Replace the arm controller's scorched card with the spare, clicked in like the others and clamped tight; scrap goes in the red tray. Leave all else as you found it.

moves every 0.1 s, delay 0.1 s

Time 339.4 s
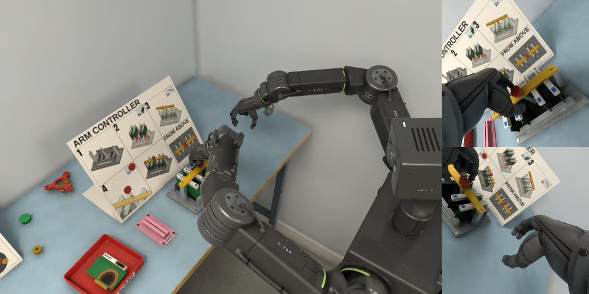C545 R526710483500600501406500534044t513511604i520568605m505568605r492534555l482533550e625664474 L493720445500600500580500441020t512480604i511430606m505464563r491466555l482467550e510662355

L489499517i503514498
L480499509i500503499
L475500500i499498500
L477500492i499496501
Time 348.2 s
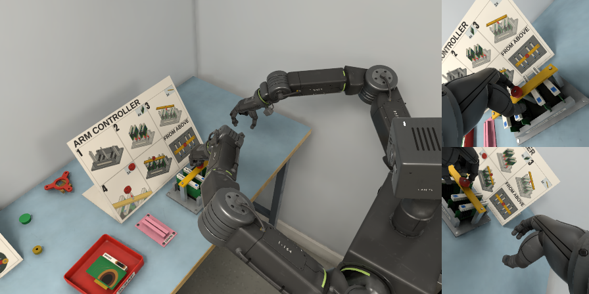C545 R526710483500600501406500534044t513511604i520568605m505568605r492534555l482533550e625664474 L493720445499600500580500441020t512480605i511431606m505464563r491466555l482467550e510661355

L489499517i503514498
L480499509i500502500
L476500500i499498500
L477500492i499496501
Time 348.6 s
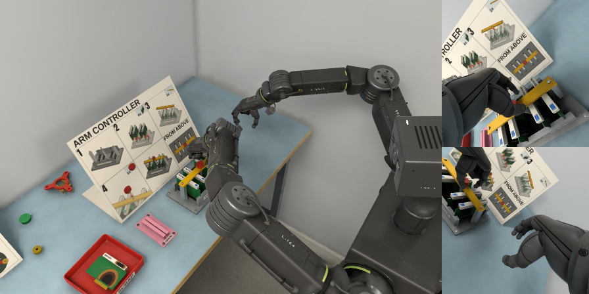C545 R527710483500600501406500535044t513511604i520568605m505568605r492534555l482533550e625664474 L490720451500600499580500440013t513480604i513444605m505464563r491466555l482467550e512665361

L483500483
L487500476t495497499
L494500472t490495500e489492477
L501500472t486492499e492489478
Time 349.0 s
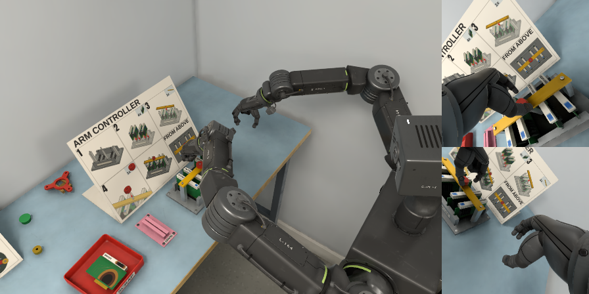C545 R528710484500600500406500535044t513511604i520568605m505568605r492534555l482533550e625664474 L486720446499600500580500440023t520489605i513441606m505464563r491466555l482467550e509665356

L511500479t488488499e496488484
L521500488t498496499
L525499498t502500500
L524499506
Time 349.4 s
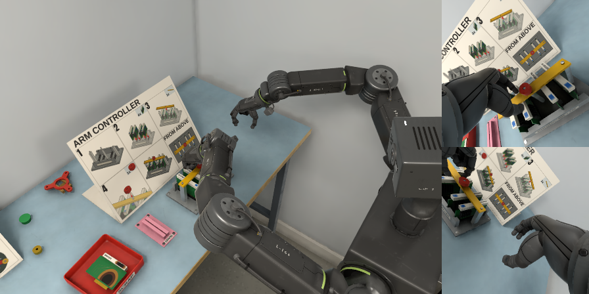C545 R527710483500600501406500534044t513511604i520568605m505568605r492534555l482533550e625664474 L490720441499600500580501440013t511478604i513441606m505464563r491466555l482467550e508661351

L518499513
L514499521t501501500
L508499525i502511499
L502499524i503515498
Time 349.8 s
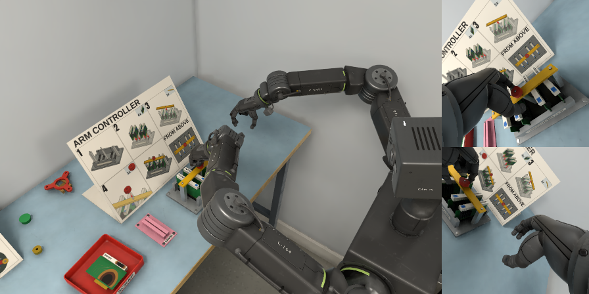C545 R526710483500600501406500534044t513511604i520568605m505568605r492534555l482533550e625664474 L493720445500600500580500441020t513480604i511431606m505464563r491466555l482467550e510662355

L498499515i502513498
L496500506i500502500
Li500498501
Li499497501
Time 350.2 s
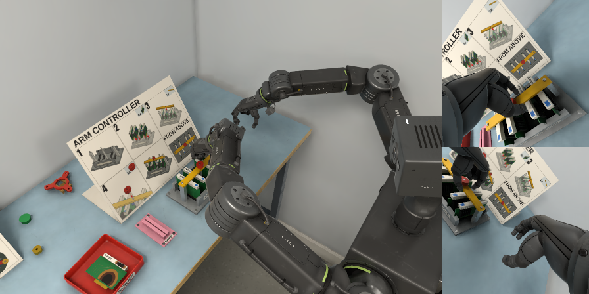C545 R527710483500600501406500535044t513511604i520568605m505568605r492534555l482533550e625664474 L493720450500600500580500440014t513480604i513443605m505464563r491466555l482467550e512665360

hold
hold
Li500499500
L499499499
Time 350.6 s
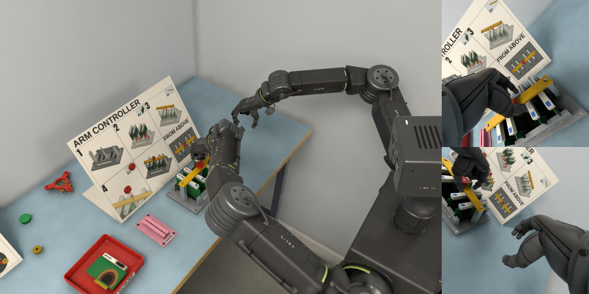C545 R527710483500600500406500535044t513511604i520568605m505568605r492534555l482533550e625664474 L493720451500600500580500440014t513480604i513442605m505464563r491466555l482467550e512665360

L491499500
L484499501
L479500497
L478500491e495505495
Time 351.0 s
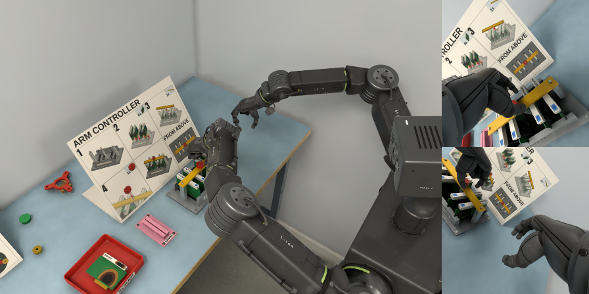C545 R527710483500600500406500535044t513511604i520568605m505568605r492534555l482533550e625664474 L489720451500600500580500440016t514481604i513441605m505464563r491466555l482467550e512666361

L482500483501500500500e492499487
L486500477t494496500
L493500473
L501500472500500500500t488491500
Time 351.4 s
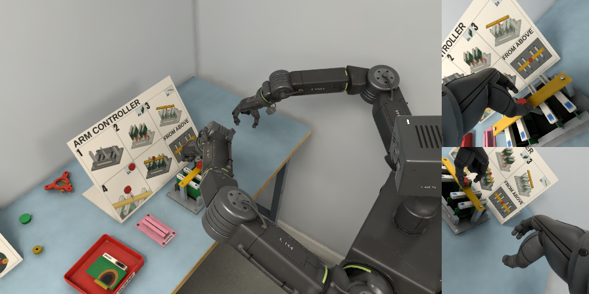C545 R528710484500600500406500535044t513511604i520568605m505568605r492534555l482533550e625664474 L486720447500600500580500440024t524489605i513441605m505464563r491466555l482467550e510666358

L511499478t487487498
L521499487t496495499
L526498498t500500499
L524499506t502502500
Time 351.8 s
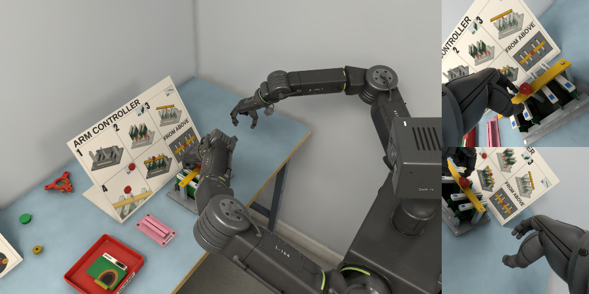C545 R527710483500600501406500534044t513511604i520568605m505568605r492534555l482533550e625664474 L489720441500600501580501440013t510478604i513441605m505464563r491466555l482467550e507663351

L518500513
L514500520e511503523
L508500526i502509499
L504499527i503513499
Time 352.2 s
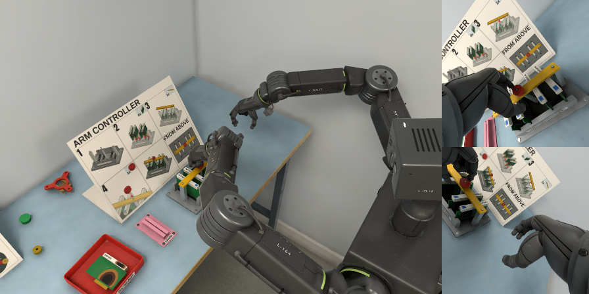C545 R526710482500600501406500534044t513511604i520568605m505568605r492534555l482533550e625664474 L493720445500600500580500441019t512480604i511432606m505464563r491466555l482467550e510662356

L499499518i502514498
Li500504500
Li499499500
Li499497501
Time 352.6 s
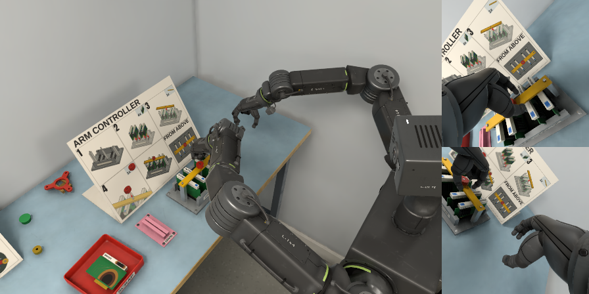C545 R528710483500600500406500535044t513511604i520568605m505568605r492534555l482533550e625664474 L493720451500600500580500440013t512480604i513444605m505464563r491466555l482467550e512664360

hold
hold
Li500499500
L500498498t500503501i500497500
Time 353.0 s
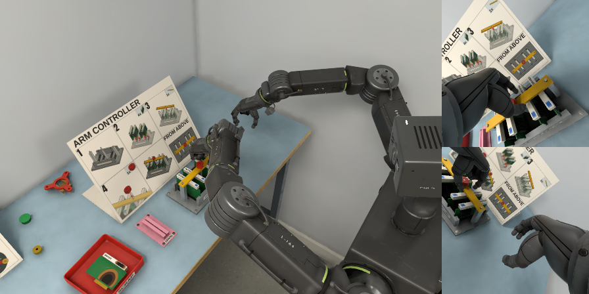C545 R527710483500600500406500535044t513511604i520568605m505568605r492534555l482533550e625664474 L493720451500600500580500440014t512480604i512442606m505464563r491466555l482467550e512664360

L500492498t500509501i500492500
L500483497t500514500i500487500
L501471493t500515500i500486500
L501462485
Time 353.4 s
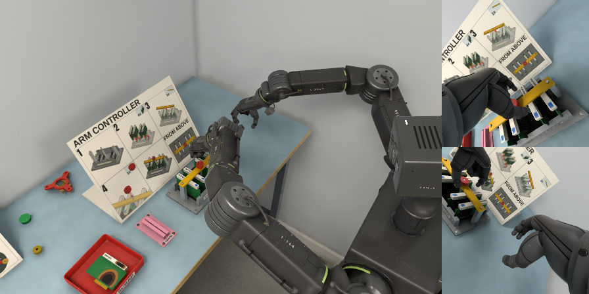C545 R527710483500600500406500535044t513511604i520568605m505568605r492534555l482533550e625664474 L493717450500600500580500440029t512489605i512432606m505464563r491466555l482467550e512664360

L500463470e494477472
L499469455e489476459
L499477444e487478449
L499482439e487483444
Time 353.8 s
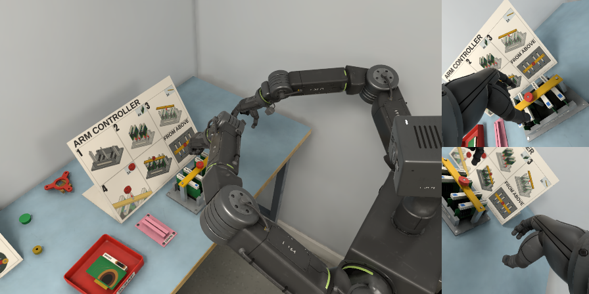C545 R527710483500600500406500534044t513511604i520568605m505568605r492534555l482533550e625664474 L492705438499600501580501440041t512498605i512425606m505464563r491466555l482467550e509654347

L500485441e489487446
L500487446
L500490457
L500493469
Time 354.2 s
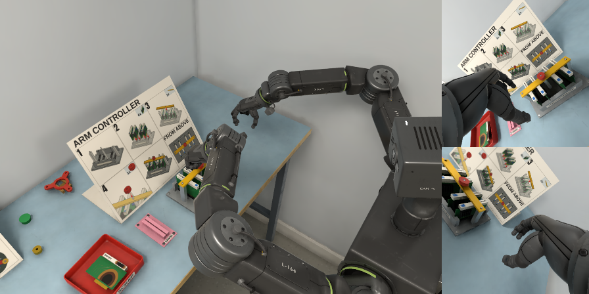C545 R527710483500600500406500534044t513511604i520568605m505568605r492534555l482533550e625664474 L492701422499600501580501440041t512498605i512425606m505464563r491466555l482467550e506651333

L500496482
hold
hold
hold
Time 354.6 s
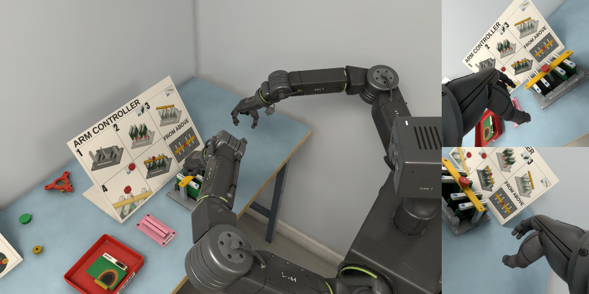C545 R527710483500600500406500535044t513511604i520568605m505568605r492534555l482533550e625664474 L492700416500600501580501440041t512498605i512425606m505464563r491466555l482467550e505650325

L501499499
hold
hold
hold
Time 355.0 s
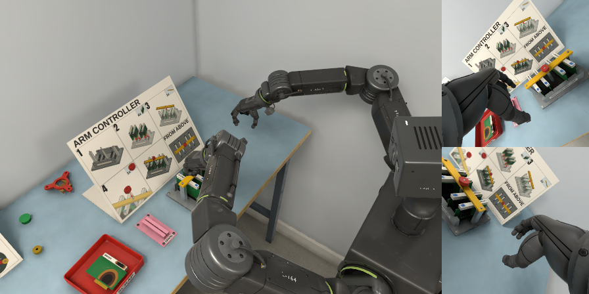C545 R527710483500600501406500534044t513511604i520568605m505568605r492534555l482533550e625664474 L492700416500600500580500440041t512498605i512425606m505464563r491466555l482467550e505650325

hold
hold
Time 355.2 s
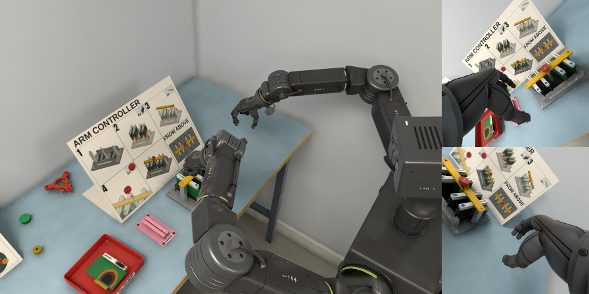C545 R527710483500600501406500535044t513511604i520568605m505568605r492534555l482533550e625664474 L492700416500600500580500440041t512498605i512425606m505464563r491466555l482467550e505650325

hold
hold
hold
hold
L501499499
hold
hold
hold
L501500499
done
